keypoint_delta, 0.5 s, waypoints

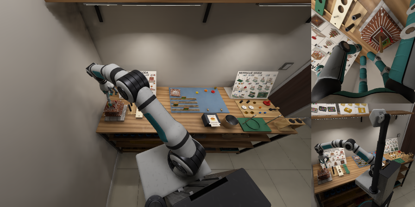R -347 621 598, 12 98 17, -96 7 26, 21, tips 0 -18 146, 112 -36 129, 11 15 147, -10 15 146, -113 -36 129. Base. Camera 1761, 0 78 62, 100 0 0

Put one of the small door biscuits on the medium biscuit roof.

R668533549503500478521499497t500500500i500500500m500500500r500500500l500500500 B500500500
